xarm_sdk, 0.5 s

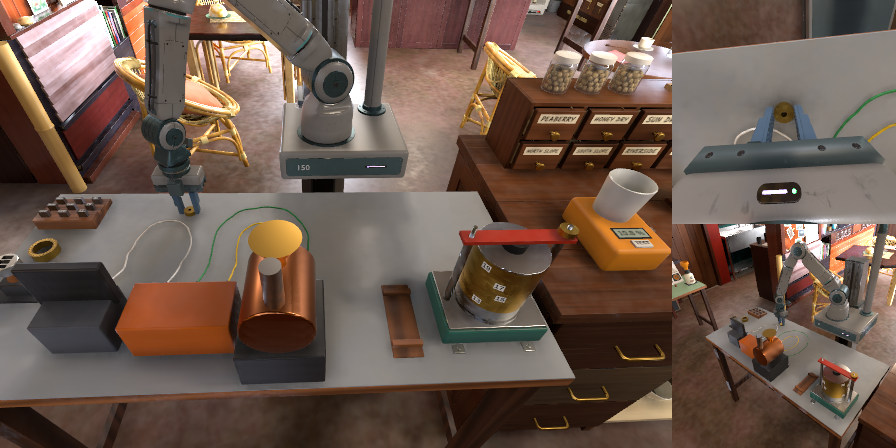R 256 -366 19, 0 0 -100, 2 100 0, 29. Base. Camera 998 -55 659, -72 7 -69, 7 100 3
arm.set_servo_cartesian([256.4, -366.0, 19.3, 179.8, -0.2, 178.8])
arm.set_gripper_position(221)
base.move(0.0, 0.0, 0.0)

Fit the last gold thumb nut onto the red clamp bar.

arm.set_servo_cartesian([256.8, -366.4, 64.7, 179.9, -0.2, 178.8])
arm.set_gripper_position(0)
